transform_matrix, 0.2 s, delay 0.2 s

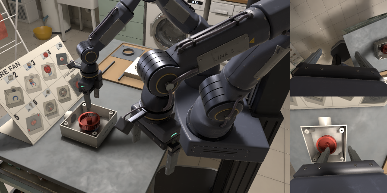R 515 -2 115, 0 0 -100, -25 -97 0, 60. L 250 424 321, 0 0 -100, 70 -71 0, 110. Base. Camera 249 834 805, 4 -79 -61, -100 -9 4
right matrix: 0.968 -0.252 0.004 0.515 -0.252 -0.968 -0.005 -0.002 0.005 0.004 -1.000 0.115; gripper: 0.060
left matrix: 0.714 0.700 0.004 0.250 0.700 -0.714 -0.001 0.424 0.002 0.003 -1.000 0.321; gripper: 0.110
base: 0.000 0.000 0.000

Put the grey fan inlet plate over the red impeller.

right matrix: 0.967 -0.256 -0.001 0.504 -0.256 -0.967 -0.006 -0.105 0.000 0.006 -1.000 0.114; gripper: 0.110
left matrix: 0.714 0.700 0.004 0.250 0.700 -0.714 0.001 0.424 0.004 0.002 -1.000 0.321
